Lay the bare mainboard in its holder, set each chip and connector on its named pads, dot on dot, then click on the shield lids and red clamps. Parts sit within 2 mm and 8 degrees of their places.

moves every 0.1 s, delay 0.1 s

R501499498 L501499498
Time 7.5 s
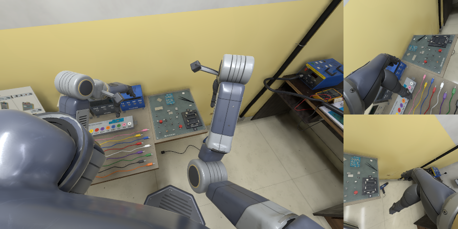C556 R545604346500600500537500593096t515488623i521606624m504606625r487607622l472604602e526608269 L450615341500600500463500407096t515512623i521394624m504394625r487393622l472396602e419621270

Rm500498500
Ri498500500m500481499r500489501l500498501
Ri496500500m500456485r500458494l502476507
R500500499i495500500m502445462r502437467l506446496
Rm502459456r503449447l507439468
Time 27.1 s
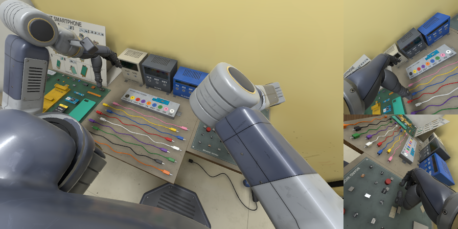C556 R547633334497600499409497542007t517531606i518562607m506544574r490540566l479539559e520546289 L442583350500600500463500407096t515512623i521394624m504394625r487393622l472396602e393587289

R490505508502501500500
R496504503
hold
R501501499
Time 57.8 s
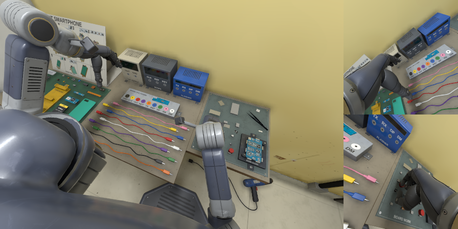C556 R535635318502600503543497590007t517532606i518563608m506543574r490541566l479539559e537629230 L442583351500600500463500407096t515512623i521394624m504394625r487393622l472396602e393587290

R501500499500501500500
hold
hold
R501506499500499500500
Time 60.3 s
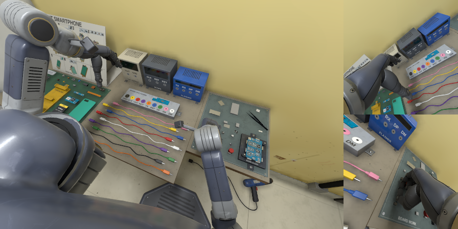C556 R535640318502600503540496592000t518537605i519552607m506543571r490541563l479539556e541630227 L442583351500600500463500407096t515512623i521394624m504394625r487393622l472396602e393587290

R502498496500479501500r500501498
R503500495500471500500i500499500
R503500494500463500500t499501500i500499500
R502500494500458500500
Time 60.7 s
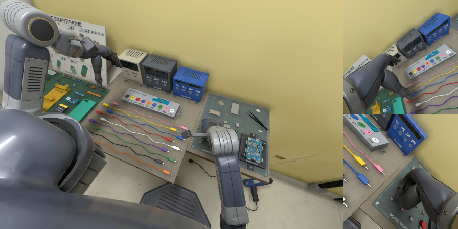C556 R536640317500600503498497600000t518538605i519551607m506543569r490541561l478540555e546631225 L442583351500600500463500407096t515512623i521394624m504394625r487393622l472396602e393587290

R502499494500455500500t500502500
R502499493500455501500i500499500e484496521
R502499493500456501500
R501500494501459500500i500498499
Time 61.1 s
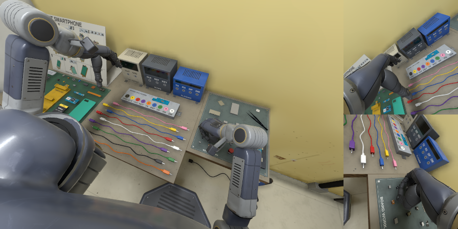C556 R536640314498600502436497577000t518538606i519551608m506543569r490541561l478540555e541630233 L442583351500600500463500407096t515512623i521394624m504394625r487393622l472396602e393587290

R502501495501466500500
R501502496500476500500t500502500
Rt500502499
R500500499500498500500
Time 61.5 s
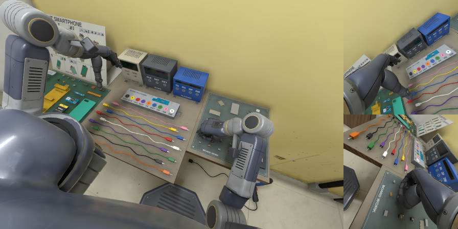C556 R537640313497600502413497549000t518539606i519551607m506543569r490541561l478540555e540628241 L442583351500600500463500407096t515512623i521394624m504394625r487393622l472396602e393587289

R500500499t500502499
hold
R500498499500502500500t500501499i500499499
R500495499500505500500t500498500i499504500m500500502r500500502l501500501
R500491500500512500500t500494501i499510501m500501504r500498503l500500502
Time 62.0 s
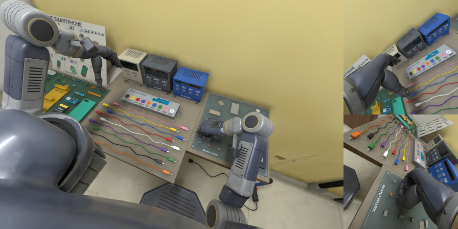C556 R537640313497600502414497551000t518539606i519551607m506543569r490541561l478540555e539628241 L442583351500600500463500407096t515512623i521394624m504394625r487393622l472396602e393587289

R500487501500520500500t500493501i499511500r500498504
R499487502500529500500m500500502r500499503l500500502
R499490503500536500500i499503500m500500502
R499494504500540500500r500501501
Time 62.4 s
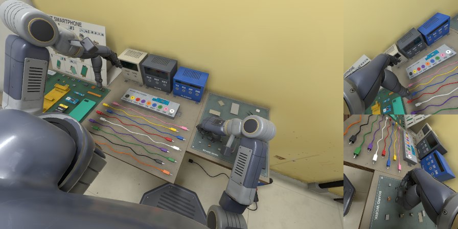C556 R536635314498600502437497578006t517532606i518562607m506544573r490540565l478540558e541630234 L442583351500600500463500407096t515512623i521394624m504394625r487393622l472396602e393587289

R498497504501542500500l500499501
R498499504501543500500m500500501
R498500504500543500500e494499495
R499500504500539500500l501500501e486498502
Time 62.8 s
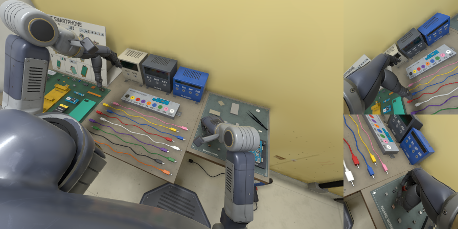C556 R536634316500600503496497600007t517532607i518562608m506544574r490540566l478539559e542630228 L442583351500600500463500407096t515512623i521394624m504394625r487393622l472396602e393587290

R499500503501532500500
R500501502501524500500
R500502501500516500500
R500502500500508500500
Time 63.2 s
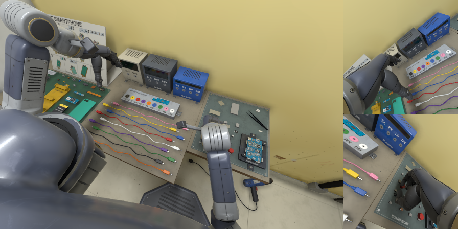C556 R535634318501600504539496592007t517532607i518562608m506544574r490540566l479539560e537629230 L442583351500600500463500407096t515512623i521394624m504394625r487393622l472396602e393587290

R501502499500503500500
R501501499
hold
hold
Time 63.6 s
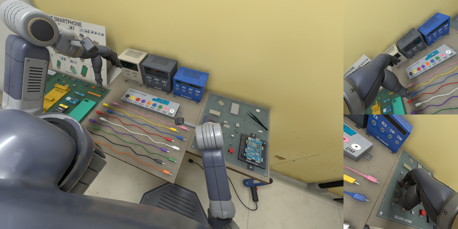C556 R535635318502600503544496590007t517532607i518562608m506544574r490540566l479539560e537629230 L442583351500600500463500407096t515512623i521394624m504394625r487393622l472396602e393587290

R506497498
R513493498500499500500
R524488497499499500500
R534482496499499501500
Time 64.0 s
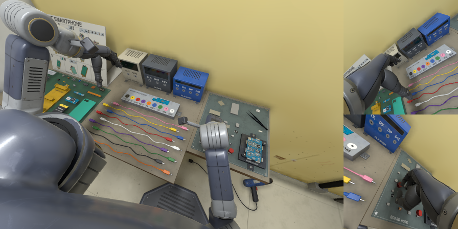C556 R541632318502600503543497590007t517532607i518562608m506544574r490540566l479539560e537629231 L442583351500600500463500407096t515512623i521394624m504394625r487393622l472396602e393587290

R543475495499498501500
R549470495
R552469495499498500500e486487539
R552470495499498500500
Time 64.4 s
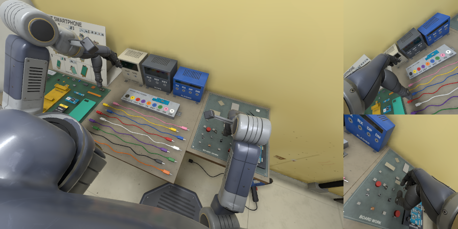C556 R561620316500600501540499591007t517532607i518562608m506544574r490540566l479539560e532626243 L442583351500600500463500407096t515512623i521394624m504394625r487393622l472396602e393587290

R546474495499498500500
R539480495
R527488496500499500500
R516494497500499500500
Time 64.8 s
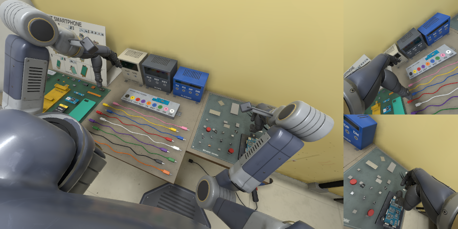C556 R578611314500600500538500592007t517532607i518562608m506544574r490540566l479539560e533619259 L442583351500600500463500407096t515512623i521394624m504394625r487393622l472396602e393587289

R507498498
hold
hold
hold
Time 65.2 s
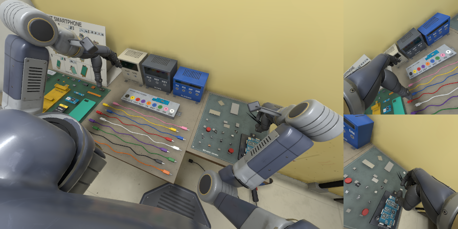C556 R580611314500600500538500593007t517532607i518562608m506544574r490540566l479539560e534618260 L442583351500600500463500407096t515512623i521394624m504394625r487393622l472396602e393587289

hold
R501500499
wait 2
R495500499500503500500t500499500i500501500
R488500499500506500500
R477499499501512499500
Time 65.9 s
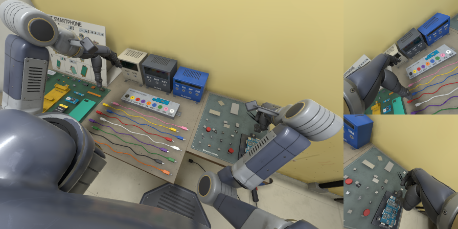C556 R577611314500600500542500591008t517531606i518563608m506544574r490540566l479539560e533619258 L442583351500600500463500407096t515512623i521394624m504394625r487393622l472396602e393587289

R467499498501518499500
R458499498501522500500
R452500499500526500500e477498482
R449500499500528499500e469492486
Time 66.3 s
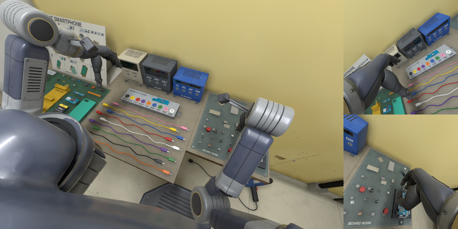C556 R559611314501600501569498572008t517531606i518563608m506544574r490540566l479539560e525621249 L442583351500600500463500407096t515512623i521394624m504394625r487393622l472396602e393587290

R450500499501527499500e462485487
R456505499501524499500e463483486
R463513499501520500500e469484484
R475526499500514500500e479491481
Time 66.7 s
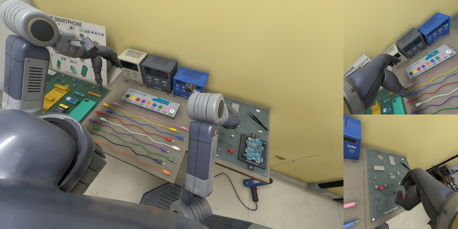C556 R540614314503600502590496543008t517531606i518563608m506544574r490540566l479539560e510614242 L443583351500600500463500407096t515512623i521394624m504394625r487393622l472396602e393587289

R485537499500509500500e494502481
R494542499e509511483
R499540499e515514485
R501529499
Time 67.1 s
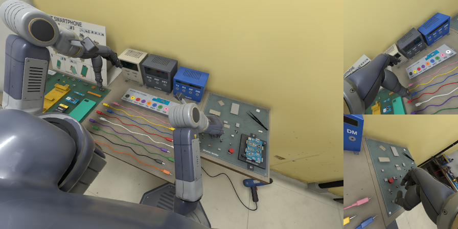C556 R535631314504600501593496535008t517531606i518563608m506544574r490540566l479539560e512618234 L443583351500600500463500407096t515512623i521394624m504394625r487393622l472396602e393587290

R501518499
R500508499
hold
hold
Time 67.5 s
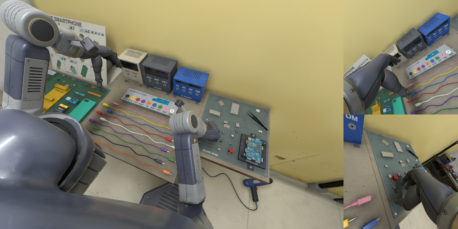C556 R535636314503600501593496536008t517531606i518563608m506544574r490540566l479539560e514620233 L443583351500600500463500407096t515512623i521394624m504394625r487393622l472396602e393587290

R501499498
R501500498
R501507499500502500500
R501513499500503500500
R501513499
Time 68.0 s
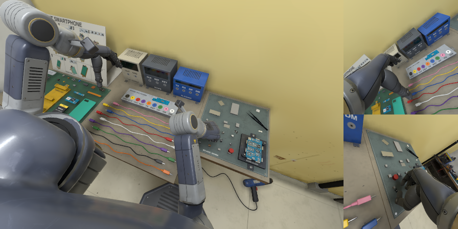C556 R536638314503600501594496534008t517531606i518563608m506544574r490540566l479539560e515620232 L443583351500600500463500407096t515512623i521394624m504394625r487393622l472396602e393587290

R501510499
R501507499
R501504498
hold
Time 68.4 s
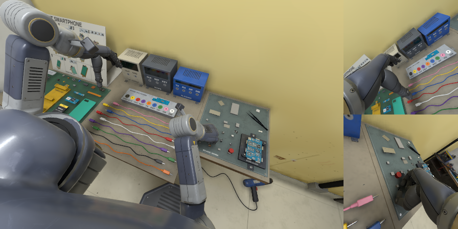C556 R536643314503600501594496533008t517531606i518563608m506544574r490540566l479539560e517621231 L443583351500600500463500407096t515512623i521394624m504394625r487393622l472396602e393587290

R501501499
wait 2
Rt500505500i500495500
hold
Ri501495500
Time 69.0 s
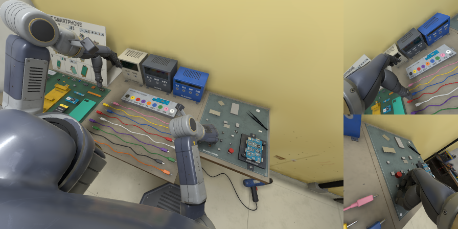C556 R536643314503600501594497533003t517534606i518560608m506544574r490540566l479539560e517621232 L443583351500600500463500407096t515512623i521394624m504394625r487393622l472396602e393587290

Ri501495500
hold
Rt500501500i500496500
Rt500499499i500499499m500500499l500500499
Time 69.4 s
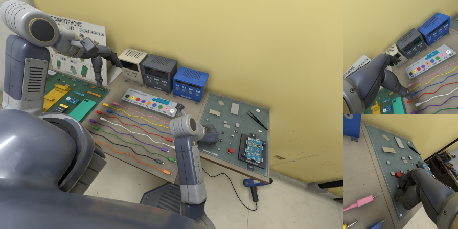C556 R536643314503600501594496533000t518535606i519556608m506544574r490540566l479539560e517621232 L443583351500600500463500407096t515512623i521394624m504394625r487393622l472396602e393587290

Rt500501498i500497498m500500497r500500497l500500497
R500499498
R500495498t501504499m500500497r500500497
R501489499500499500500i500497499m500500497r500500497l500500498
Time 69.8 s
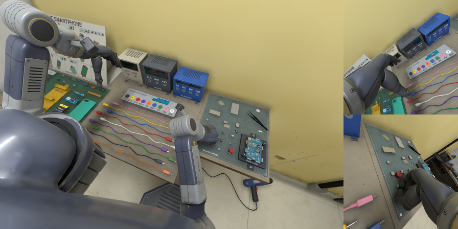C556 R536642314503600501594497533000t518535606i519556607m507544571r490540563l479539557e516621232 L443583351500600500463500407096t515512623i521394624m504394625r487393622l472396602e393587290

R503483498500496500500m500500497l500500498
R506482497500491500500i501496499m500500497r500500497l501501498
R510487496500484500500m500500497r500500497l501501498
R515493494500477500500
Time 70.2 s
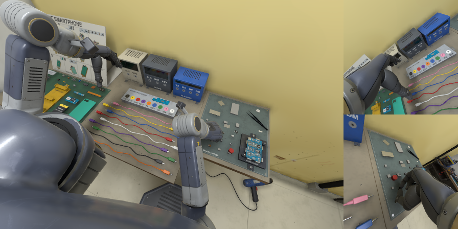C556 R538636313503600501589497546000t518535606i519556608m507544567r490540560l479540554e519622231 L443583351500600500463500407096t515512623i521394624m504394625r487393622l472396602e393587290

R520497493501472500500t500504498m500500497r500501498l500501498
R525499492501465501500e552520483
R528500490500459501500e561517482
R529499490500456500500r499501499
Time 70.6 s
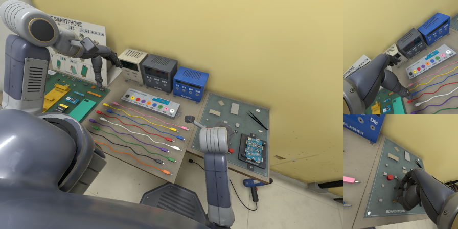C556 R549635310502600503554497584000t518535606i519556608m507544565r491541558l479541552e540630223 L443583351500600500463500407096t515512623i521394624m504394625r487393622l472396602e393587290

R528499490500456500500
R527499490500458501500
R524499491500462501500
R521500492500465501500
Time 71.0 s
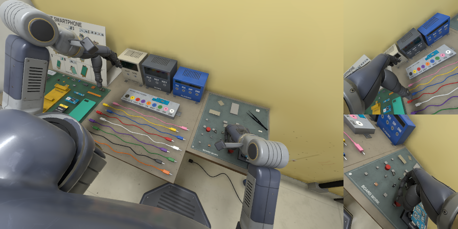C556 R560635307500600503494497600000t518535606i519556608m507544565r490542557l479541552e547631222 L442583351500600500463500407096t515512623i521394624m504394625r487393622l472396602e393587290

R521501492500465500500
R522499492501464500500
R522498493501465500500
R519497496501474499500e520495532
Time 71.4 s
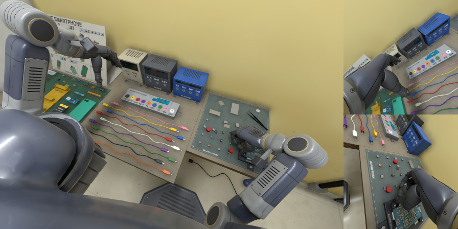C556 R570635304498600503444496583000t518535606i519556608m507544565r490542557l479541552e540627244 L442583351500600500463500407096t515512623i521394624m504394625r487393622l472396602e393587289

R513498497501485499500e535504501
R509501495500490500500e537507486
R507501495500490501500e534504486
R506500496500490500500e532502488
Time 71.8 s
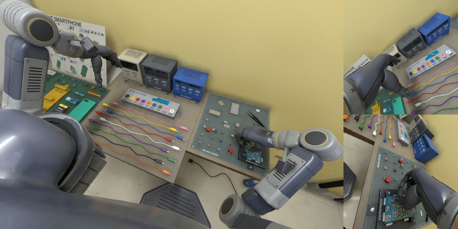C556 R574634303498600503429496570000t518535606i519556608m507544565r490542557l479541552e555629242 L442583351500600500463500407096t515512623i521394624m504394625r487393622l472396602e393587290

R506500497500491500500e530501490
R507501497500490500500e530499491
R509500497500487500500e535496491
R511501496500484500500e538493492
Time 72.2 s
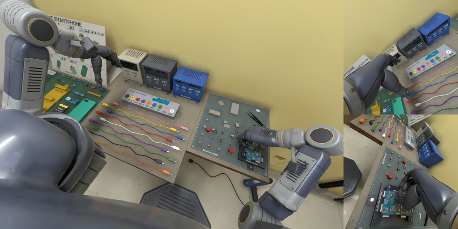C556 R577634302498600502418497557000t518535606i519556608m507544565r490542557l479541552e569628238 L442583351500600500463500407096t515512623i521394624m504394625r487393622l472396602e393587289

R510502495500486500500e530493494
R507503496500491500500e518495496
R503502498500496500500e510497497
R501501499e506498498
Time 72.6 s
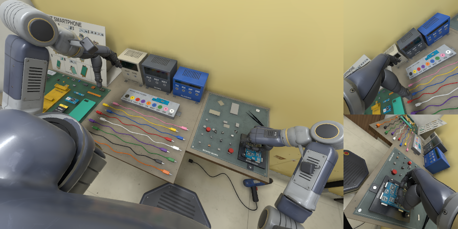C556 R580636301497600502410497544000t518535606i519556608m507544565r490542557l479541552e578626235 L442583351500600500463500407096t515512623i521394624m504394625r487393622l472396602e393587289

hold
hold
R501501499500495501500e507497500
R501502499500491500500
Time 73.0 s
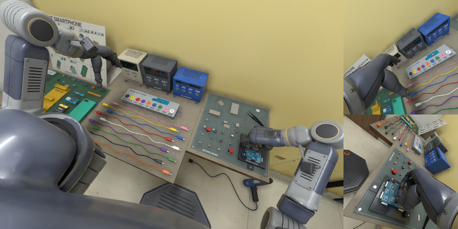C556 R580636301497600501409496541000t518535606i519556608m507544565r490542557l479541552e580626235 L442583351500600500463500407096t515512623i521394624m504394625r487393622l472396602e393587289

R501502499500494500500e510496498
Rt500504499i500495497r500501500
hold
hold
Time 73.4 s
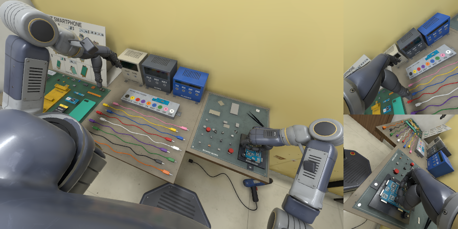C556 R580637300497600501407496536000t517535607i519555608m507544564r490542557l479541552e582625234 L442583351500600500463500407096t515512623i521394624m504394625r487393622l472396602e393587289

Rt501502499i501498499
Rt500501499i500501501r500499500e505499497
Rt500499499i500502501
Rt500497499i499504500
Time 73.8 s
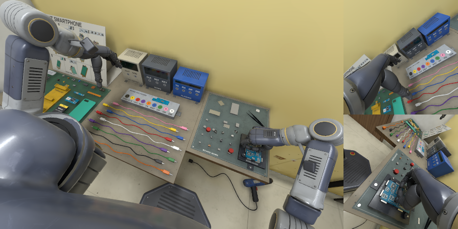C556 R580637301497600501407496536000t517535606i519556608m507544564r490542558l479541552e583624234 L442583351500600500463500407096t515512623i521394624m504394625r487393622l472396602e393587289

Rt500494500i499508500m500500502r500500501l500500501
Rt500496500i499508499m500499505r500498503l500500503
Ri499505500m500500506r500499506
Rm500500506l501498505
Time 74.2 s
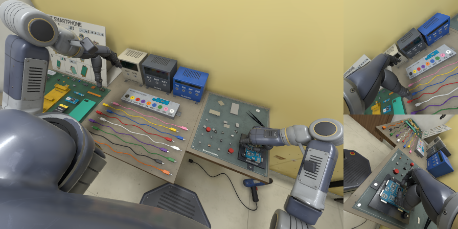C556 R580636301497600501407496536009t517530606i518564608m507543569r490540561l478541555e583624234 L442583351500600500463500407096t515512623i521394624m504394625r487393622l472396602e393587289

Rm500500505
Rr500500502e504499498
R500499499r500500502l500500502
R500497499r500500502e506497498
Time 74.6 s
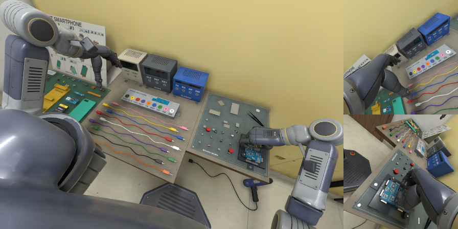C556 R580636301497600501407496536009t517530606i517564608m507543574r490540565l479539559e584624233 L442583351500600500463500407096t515512623i521394624m504394625r487393622l472396602e393587289

R499495500501498500500l500500501e509495498
R497495501502494499500e513494499
R492497504504488499500e518491501
R487498508506480499500e525485503
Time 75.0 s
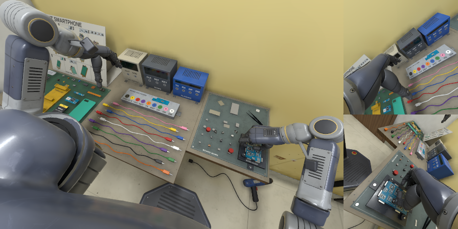C556 R578635302497600504404496527009t517530606i517564608m507543574r490540566l479539560e590621233 L442583351500600500463500407096t515512623i521394624m504394625r487393622l472396602e393587290

R482499512509472499500e532477509
R477500515511464501500e536470517
R475501516512460503500e528469527
R474500518512458504500e517470536
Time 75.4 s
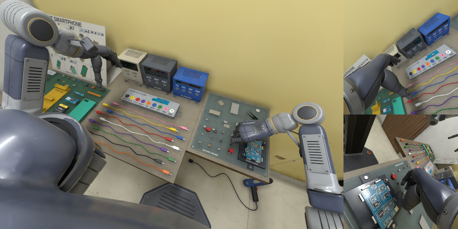C556 R568635309491598516403496475009t517530606i517564608m507543574r490540566l479539560e603609240 L442583351500600500463500407096t515512623i521394624m504394625r487393622l472396602e393587290

R474500519512458506500e509471542
R475500519511458508500e502471545
R478500517509462508500e496473544
R481501514506468507500e493474539
